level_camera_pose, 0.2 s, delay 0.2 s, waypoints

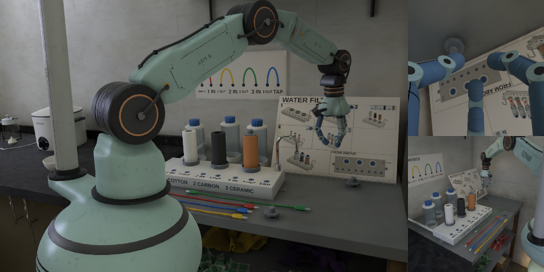R 401 336 1068, 5 100 3, -10 -2 99, 28, tips 0 -22 147, 19 11 147, -19 11 147. Base. Camera 495, -2 27 96, 100 6 0
R600584517505600503490498599028t500500500i500500500m500500500 B500500500

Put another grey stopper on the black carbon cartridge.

R614603513507600504498496600029t500499500i500501500
